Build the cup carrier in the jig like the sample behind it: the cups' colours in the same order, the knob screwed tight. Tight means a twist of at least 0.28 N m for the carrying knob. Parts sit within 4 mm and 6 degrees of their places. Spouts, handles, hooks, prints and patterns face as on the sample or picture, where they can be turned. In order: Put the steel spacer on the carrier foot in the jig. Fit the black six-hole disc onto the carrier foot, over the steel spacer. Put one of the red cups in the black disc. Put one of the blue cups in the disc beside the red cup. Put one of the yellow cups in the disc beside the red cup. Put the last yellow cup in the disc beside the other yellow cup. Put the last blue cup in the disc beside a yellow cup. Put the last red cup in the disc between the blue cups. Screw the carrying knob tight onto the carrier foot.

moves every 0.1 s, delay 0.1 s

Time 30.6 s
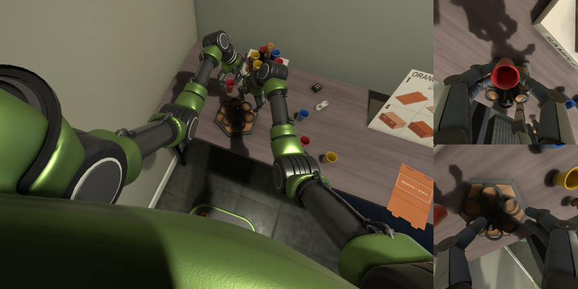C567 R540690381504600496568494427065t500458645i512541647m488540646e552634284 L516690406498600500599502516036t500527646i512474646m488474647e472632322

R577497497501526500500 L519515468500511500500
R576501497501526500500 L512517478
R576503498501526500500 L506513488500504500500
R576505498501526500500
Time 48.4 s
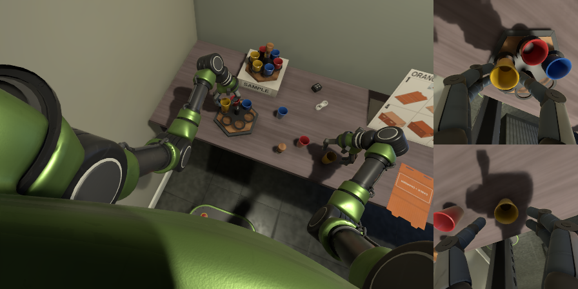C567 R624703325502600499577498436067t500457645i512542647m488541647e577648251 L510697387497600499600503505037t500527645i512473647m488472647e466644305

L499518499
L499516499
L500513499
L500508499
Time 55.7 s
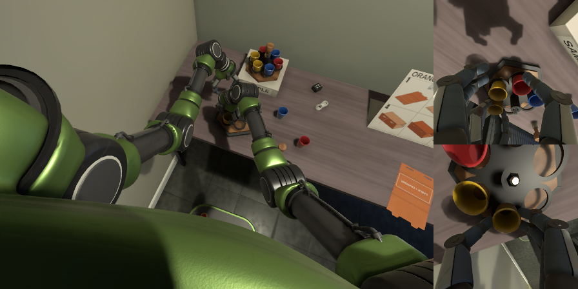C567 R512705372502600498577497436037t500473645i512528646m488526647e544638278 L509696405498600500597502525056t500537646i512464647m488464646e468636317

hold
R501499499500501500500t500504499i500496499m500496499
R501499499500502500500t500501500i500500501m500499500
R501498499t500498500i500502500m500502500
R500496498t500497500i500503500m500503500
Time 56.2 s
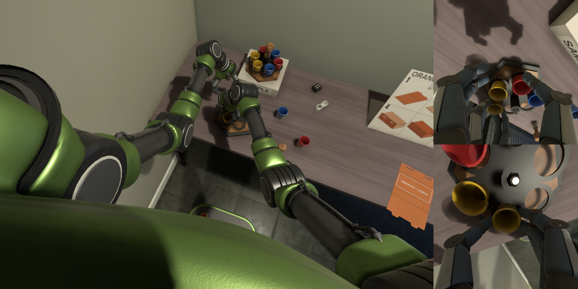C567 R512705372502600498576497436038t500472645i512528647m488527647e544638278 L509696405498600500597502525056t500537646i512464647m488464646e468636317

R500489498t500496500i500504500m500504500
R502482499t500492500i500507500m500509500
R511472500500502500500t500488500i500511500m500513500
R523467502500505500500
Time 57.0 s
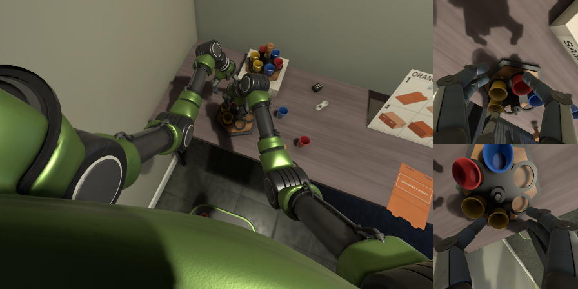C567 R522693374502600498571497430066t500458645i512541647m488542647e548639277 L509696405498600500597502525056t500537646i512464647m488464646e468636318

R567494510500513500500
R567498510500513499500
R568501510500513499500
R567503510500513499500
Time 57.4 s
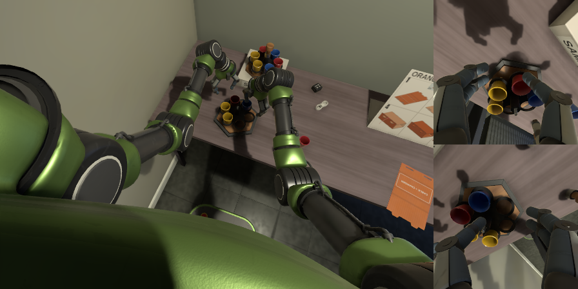C567 R543690377501600497561497421067t500458645i512542647m488542647e555639278 L509696405498600500597502525056t500537646i512464647m488464646e468636317

R567506510501513500500
R566510509501513500500
R561517508501512500500
R553523507500510499500
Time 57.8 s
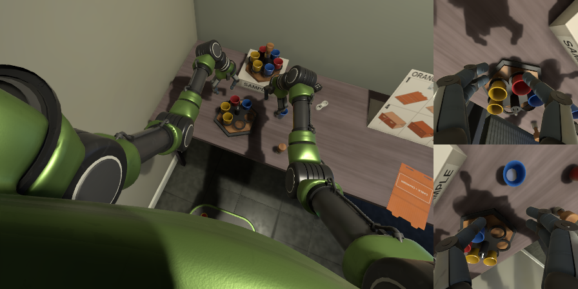C567 R564692381501600497549497413067t500458645i512542647m488542647e562637280 L509696405498600500597502525056t500537646i512464647m488464646e468636317

R537526505500507499500
R522525502
R510517500
R504509499501501500500
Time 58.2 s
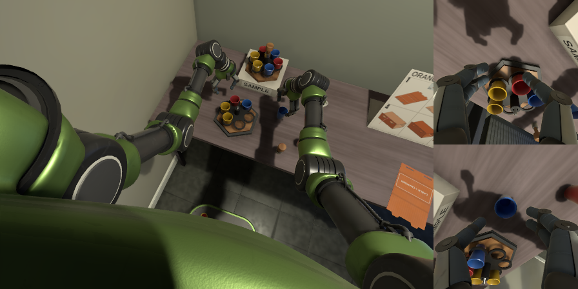C567 R578700383501600497541497409067t500458645i512542647m488542647e567633284 L509696405498600500597502525056t500537646i512464647m488464646e468636317

hold
hold
hold
hold
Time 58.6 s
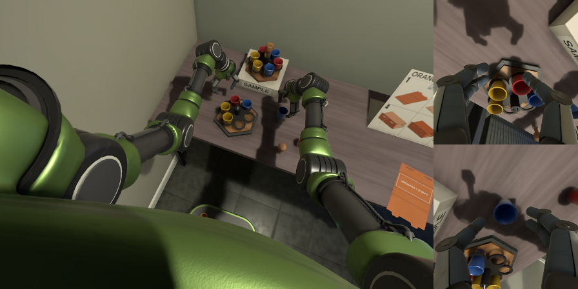C567 R579703383501600498540497408067t500458645i512542647m488542647e568633284 L509696405498600500597502525056t500537646i512464647m488464646e468636317

hold
hold
R499499499
hold
R499499499
R499499499
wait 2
R500505498t500505501i500495500m500495500
R500511498
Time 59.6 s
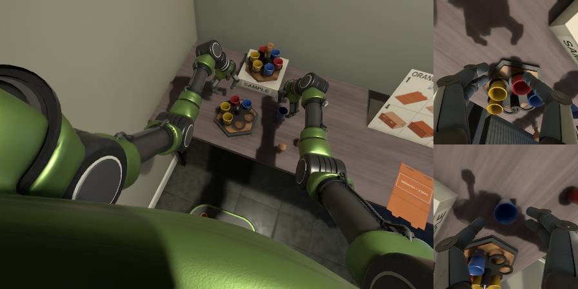C567 R579703383501600498540497408067t500458645i512542647m488542647e568633284 L509696405498600500597502525056t500537646i512464647m488464646e468636317

R500515498t500505500i500495500m500495500
R500516499t500505500i500495500m500495500
R500513499t500505500i500495500m500495500
R499510499t500505500i500495500m500495500
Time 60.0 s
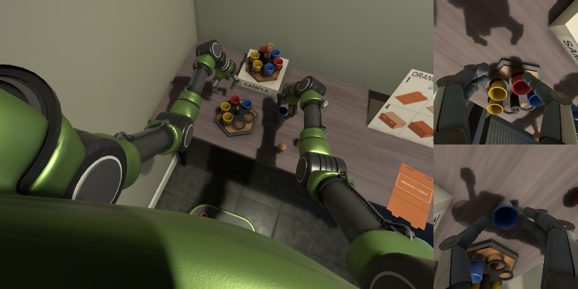C567 R579708383501600497540497408054t500464646i512536647m488536647e568633285 L509696405498600500597502525056t500537646i512464647m488464646e468636317

R499505499t500505500i500495500m500495500
Rt500505500i500495500m500495500
Rt500505500i500494500m500495500
Rt500505500i500494500m500495500
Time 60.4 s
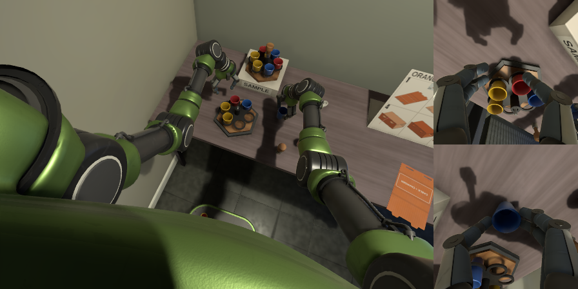C567 R579710383501600498540497408043t500470646i512530647m488530647e568632286 L509696405498600500597502525056t500537646i512464647m488464646e468636317

Rt500502500i500494500m500495500
Rt500500499i500500499m500495500
Rm500498500
R500498498t500506499i500496499m500498499
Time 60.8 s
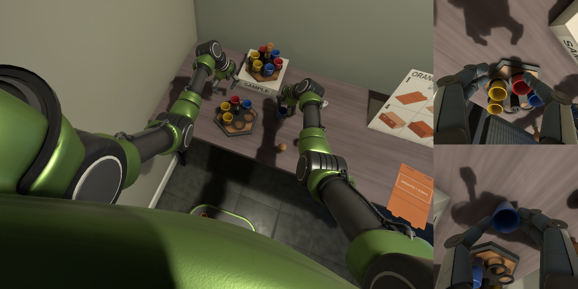C567 R579710383501600498540497408039t500470646i512528647m488526647e568632286 L509696405498600500597502525056t500537646i512464647m488464646e468636317

R499490498t500510498i500492499m500496499
R495481497
R483469494500499500500m500495498
R469462489500497500500
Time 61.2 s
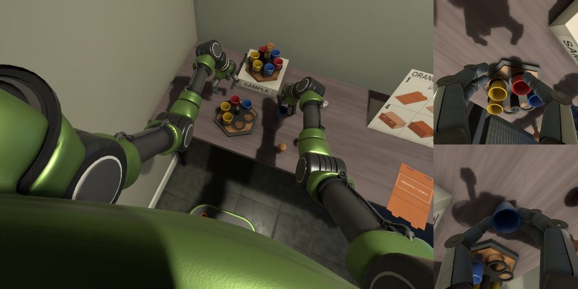C567 R578707383501600498540498408037t500473645i512528647m488526647e568633285 L509696405498600500597502525056t500537646i512464647m488464646e468636317

R453462483500496499500t500508498i500492498m500494498
R443465480500495499500t500509498i500491498m500493499
R435471478500495500500t500510498i500490498
R432475477499494500500
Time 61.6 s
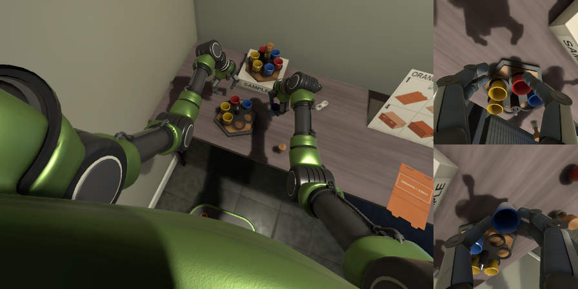C567 R563695378502600498544497410037t500473645i512528647m488526646e562638278 L509696405498600500597502525056t500537646i512464647m488464646e468636317

R430480476499494500500m500493498
R430485476499494501500
R432495477500495501500
R438505478500495501500
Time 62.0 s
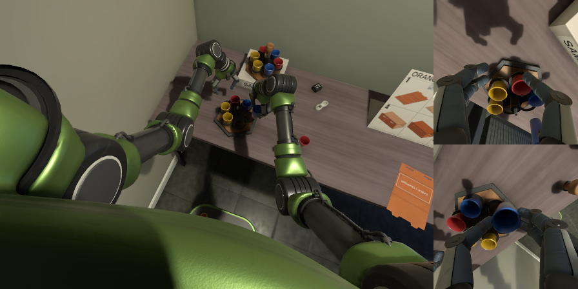C567 R541689371502600498550497413037t500473645i512527647m488525646e554642272 L509696405498600500597502525056t500537646i512464647m488464646e468636317

R454515483500496500500
R471521489
R486517494
hold
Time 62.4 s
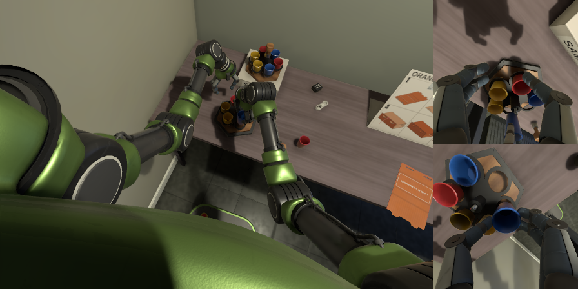C567 R527694367502600498553497415037t500473645i512527647m488525646e550644268 L509696405498600500597502525056t500537646i512464647m488464646e468636318

hold
hold
hold
hold
R502502500499500502500
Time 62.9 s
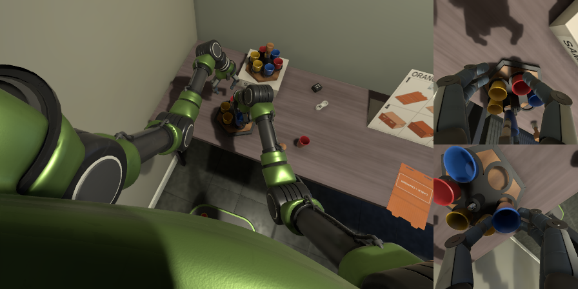C567 R526696366502600498553497415037t500473645i512527647m488525646e549644267 L509696405498600500597502525056t500537646i512464647m488464646e468636318

R503505500499499504500
R503509500
R502512500499500502500
R501516499
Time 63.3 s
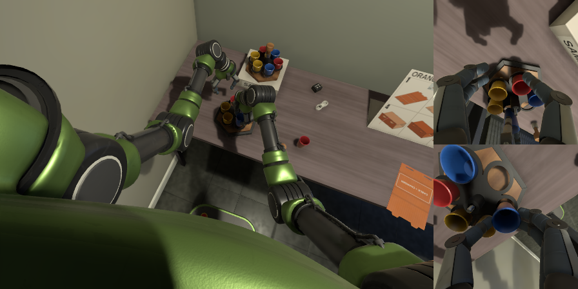C567 R527698367499600497554498416037t500473645i512527647m488525646e550644268 L509696405498600500597502525056t500537646i512464647m488464646e468636317

R500518499
R500516499
R500512499
R500507499
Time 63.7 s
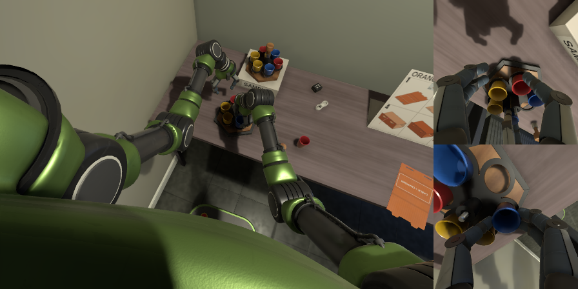C567 R527703367499600496554497416037t500473645i512527647m488525646e550644268 L509696405498600500597502525056t500537646i512464647m488464646e468636318

hold
hold
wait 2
Rt500505499i500495499m500497500
R500498499500501500500t500500501i500499500m500499500
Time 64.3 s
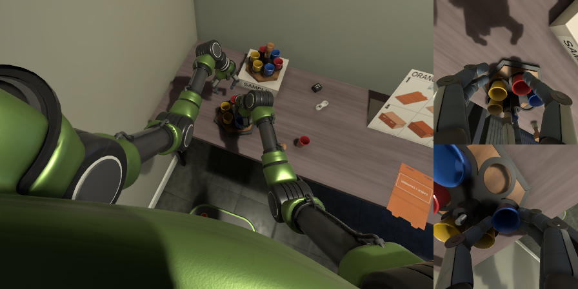C567 R527705367499600496554497416037t500473645i512527647m488525646e550644268 L509696405498600500597502525056t500537646i512464647m488464646e468636318

R500497499500502500500t500498500i500502500m500501500
R500495499t500497500i500503500m500503500
R501488498t500497499i500504500m500504500
R503479498t500493500i500507500m500508500
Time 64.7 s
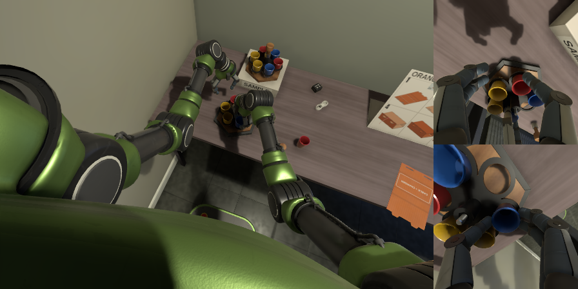C567 R527704367499600496552497415041t500470646i512529647m488527647e550644268 L509696405498600500597502525056t500537646i512464647m488464646e468636317

R511467495500499500500t500487500i500512500m500514500
R522459492500497500500t500489500
R539461486500496500500
R553468482501495500500
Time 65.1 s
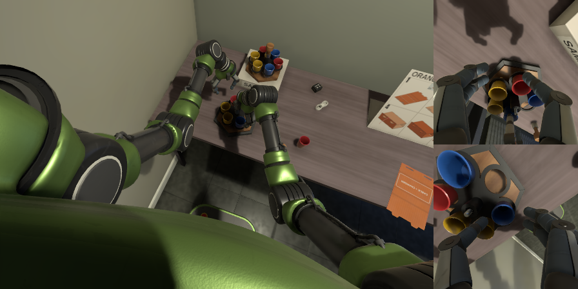C567 R528697366499600496553497415059t500461646i512538647m488537647e551644267 L509696405498600500597502525056t500537646i512464647m488464646e468636317

R564479478500494499500
R569488477500494499500
R571496476500494499500
R571501476500494499500
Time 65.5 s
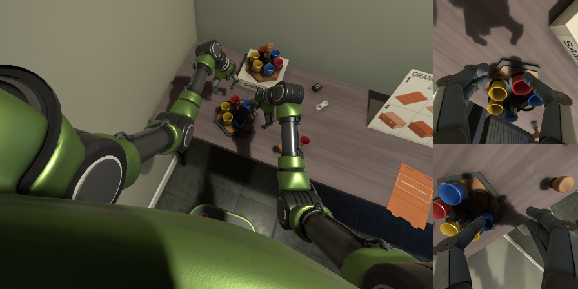C567 R548688360499600497558498419068t500457646i512542647m488542647e557647262 L509696405498600500597502525056t500537646i512464647m488464646e468636318

R571505476501494499500
R571508477501493499500
R570512477500493499500
R569515477500494499500
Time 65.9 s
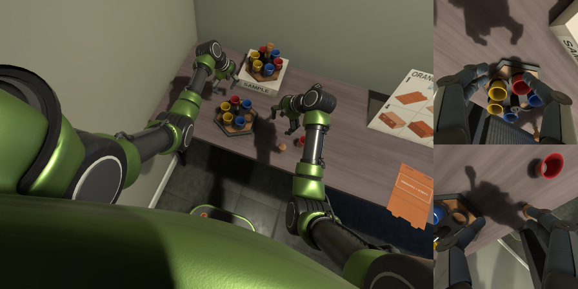C567 R570689353500600498563498423068t500457646i512542647m488542647e563648257 L509696405498600500597502525056t500537646i512464647m488464646e468636318

R565521478500494499500
R558526481501495499500
R542529485
R526528490500498499500
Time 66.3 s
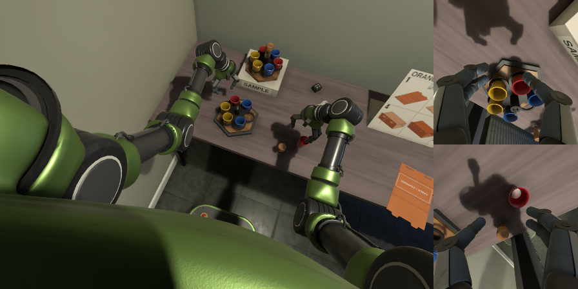C567 R591695347501600498569498427068t500457646i512542647m488542647e568648256 L509696405498600500597502525056t500537646i512464647m488464646e468636318

R512520495
R505511497
hold
R500501499
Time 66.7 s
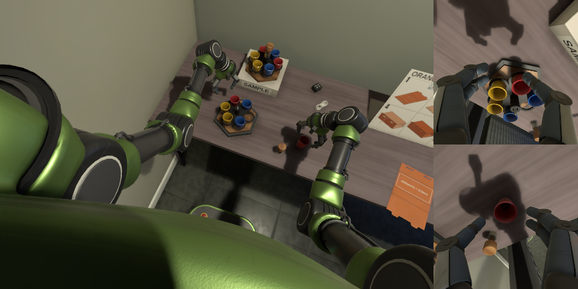C567 R598702344501600498570498428068t500457646i512542647m488542647e570648255 L509696405498600500597502525056t500537646i512464647m488464646e468636318

hold
hold
R499505500t500504500i500496500m500496500
R499511500t500505500m500495500
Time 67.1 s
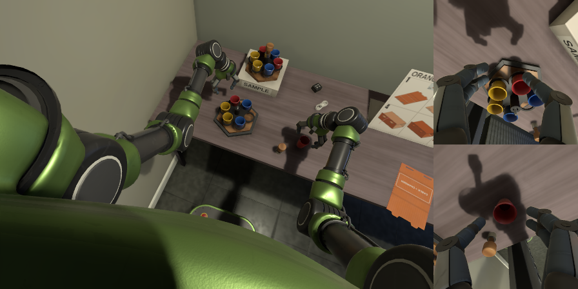C567 R598703344502600498570497428068t500457646i512542647m488542647e570648255 L509696405498600500597502525056t500537646i512464647m488464646e468636318

R499516500t500505500i500495500
R499517499501499500500t500505500i500495500m500495500
R499514499t500505500i500495500m500495500
R499510498t500505500i500495500m500495500
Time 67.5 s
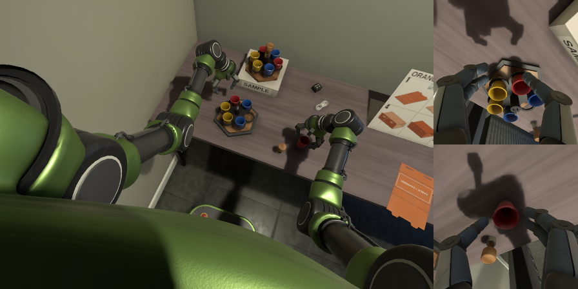C567 R598708345502600498570498429056t500463646i512536647m488536647e570648256 L509696405498600500597502525056t500537646i512464647m488464646e468636318

Rt500505500i500494500m500495500
R500502499t500505500i500494500m500495500
Rt500505500i500494500m500495500
Rt500505500i500494500m500494500
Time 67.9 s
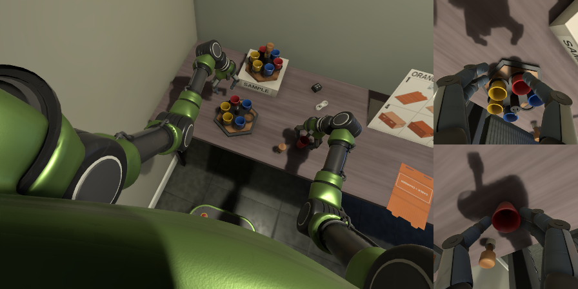C567 R598710345502600499570498429045t500469646i512530647m488531647e570648255 L509696405498600500597502525056t500537646i512464647m488464646e468636318

Rt500505500i500493500m500494500
Rt500501500i500498499m500494500
Rt500501500i500497499m500499500
R499498499t500506498i500495498m500497498
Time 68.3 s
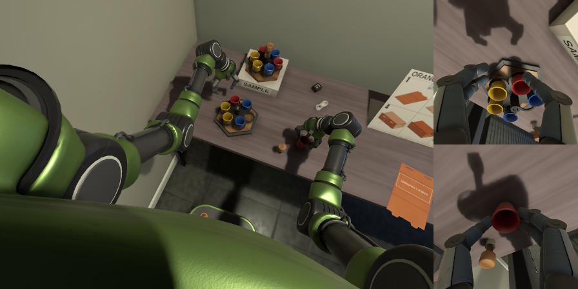C567 R598710345502600499570498429039t500471646i512527647m488526647e570648255 L509696405498600500597502525056t500537646i512464647m488464646e468636318

R498491500t500510497i500492498m500495498
R494482502t500512497i500491498m500493498
R483472508
R469465515
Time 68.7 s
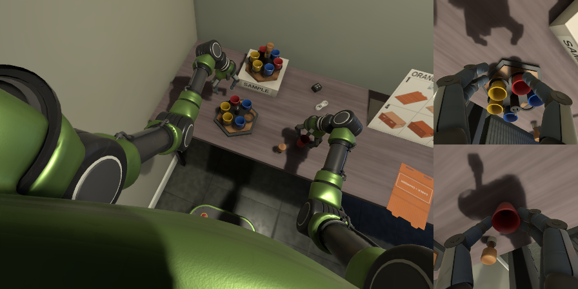C567 R597707345502600499570498429036t500473645i512526647m488526646e570648255 L509696405498600500597502525056t500537646i512464647m488464646e468636318

R455465522i500490498
R445467528m500492498
R439473531
R436477532
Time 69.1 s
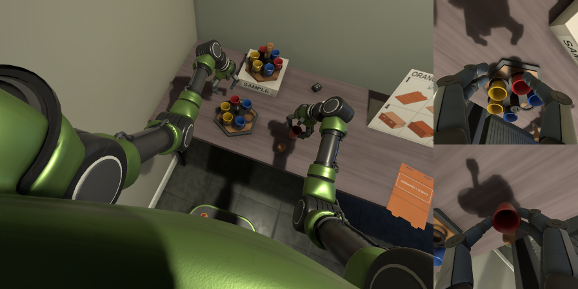C567 R583696352502600498570497429036t500473645i512526647m488526646e567648258 L509696405498600500597502525056t500537646i512464647m488464646e468636318

R434480533
R434483532
R433487533
R433491533
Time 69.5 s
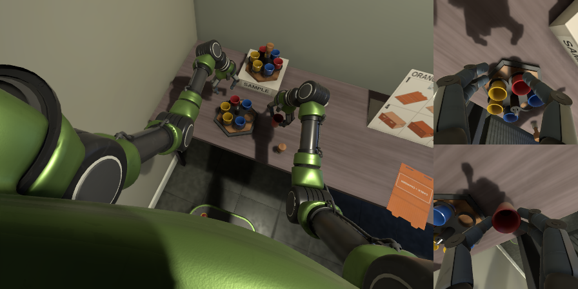C567 R565691362502600498570497429036t500473645i512526647m488526646e562645265 L509696405498600500597502525056t500537646i512464647m488464646e468636318

R436498532
R441506529
R456516521
R472520513
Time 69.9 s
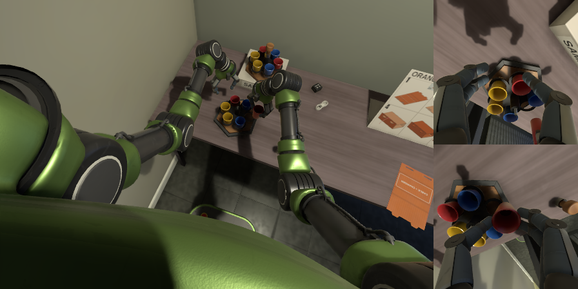C567 R545690372502600498570497429036t500473645i512526647m488526646e556641274 L509696405498600500597502525056t500537646i512464647m488464646e468636317

R486517505
hold
hold
hold
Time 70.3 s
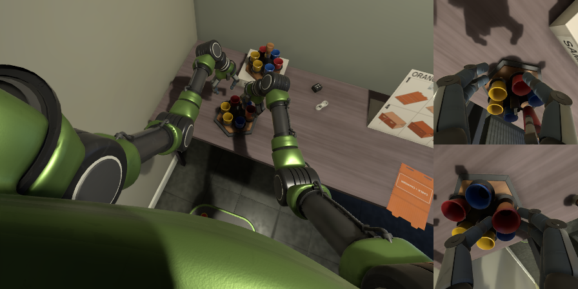C567 R538696376502600498570498429036t500473645i512526647m488526646e553639277 L509696405498600500597502525056t500537646i512464647m488464646e468636317

hold
hold
R501502500499501500500
R502504500498501501500
R503509500
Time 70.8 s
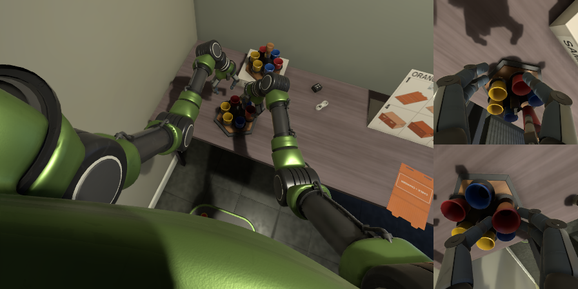C567 R538696376502600498570498429036t500473645i512526647m488526646e553639277 L509696405498600500597502525056t500537646i512464647m488464646e468636317

R502512499
R501517499
R500518499
R500516499
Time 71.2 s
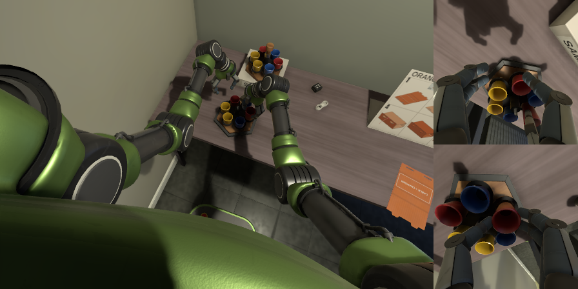C567 R538700376501600497570497428036t500473645i512526647m488526646e554638279 L509696405498600500597502525056t500537646i512464647m488464646e468636317

R500512499
R501507499
hold
hold
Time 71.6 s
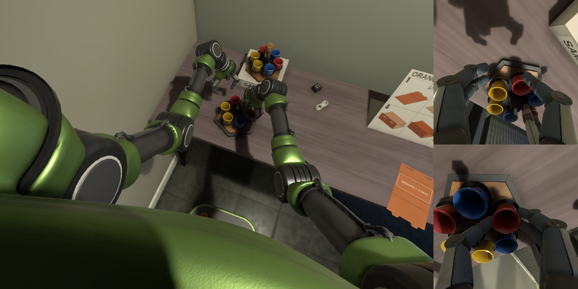C567 R538705376501600497570497428036t500473645i512526647m488526646e554638279 L509696405498600500597502525056t500537646i512464647m488464646e468636317

hold
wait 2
R500499499500501500500t500505499i500495499m500496499
R500498499500502500500t500499500i500499500m500499500
Rt500498500i500502500m500502500
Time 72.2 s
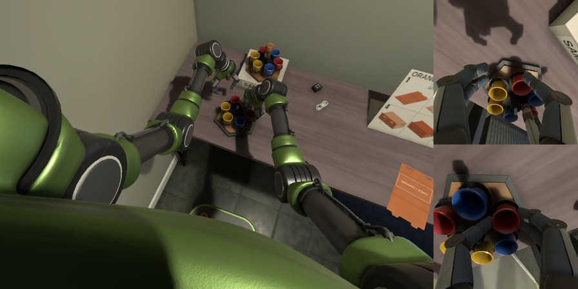C567 R538705376501600497570497428036t500473645i512526647m488526646e554638279 L509696405498600500597502525056t500537646i512464647m488464646e468636317

R500495498t500498500i500503500m500503500 L501497498
R500488498t500497500i500504500m500504500 L502490497
R503479498t500493500i500508500m500508500 L505482493500501500500
R514469496t500490500i500511499m500511500 L515476482500502500500
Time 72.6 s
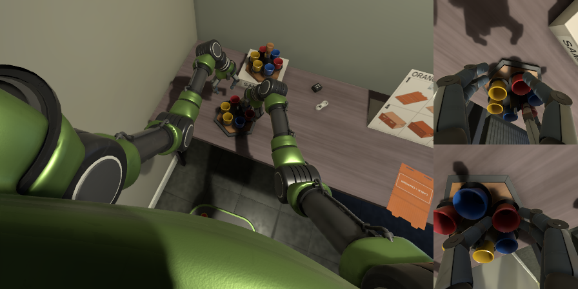C567 R538704376501600497569497427042t500470645i512529647m488529647e554638279 L509695405498600500597502525056t500537646i512464647m488464646e468636317

R529462493 L527474469500503500500
R545461490i500505500 L539478457500504501500
R556464487500499500500 L546484449500504501500
R565469486501499500500 L550491445499504501500
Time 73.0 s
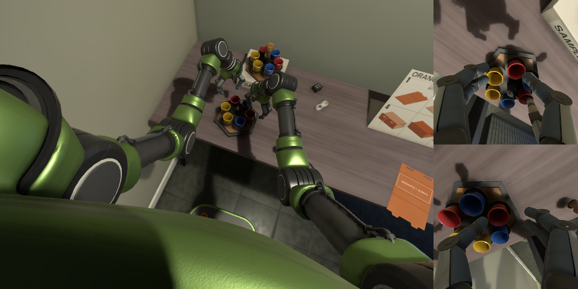C567 R545693375501600497569497427062t500460645i512539647m488539647e557639277 L516688397498600500597502523056t500537646i512464647m488464646e470639312

R568473486 L551496444499505501500
R570478485 L551499444499505501500
R570482485500499499500 L551501443500505501500
R568491485 L551502443500505500500
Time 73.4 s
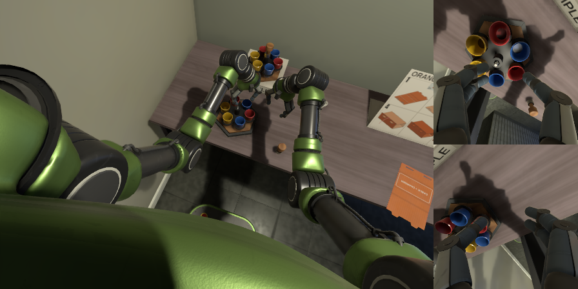C567 R566684371501600498569498428063t500460645i512540647m488539647e564640275 L532686381497600500598503518056t500537646i512464647m488464646e474643303

R563502487501499499500 L551503443500505500500
R547513490 L551503443499505500500
R530520493 L550505443499505500500
R514516496 L550508444500505500500
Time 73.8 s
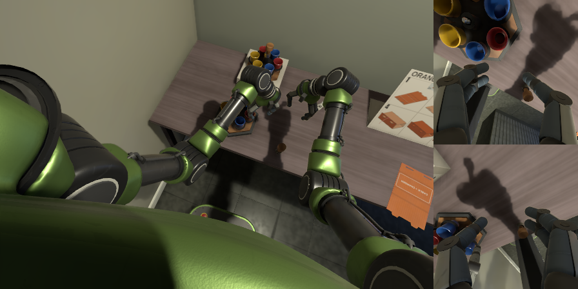C567 R586684367501600499570498428063t500460645i512540647m488539647e571640274 L548687363496600500599504512056t500537646i512464647m488464646e478645295

L549511445500505500500
L546517448500504500500
R499501499 L541523453500504500500
L530527465500503500500
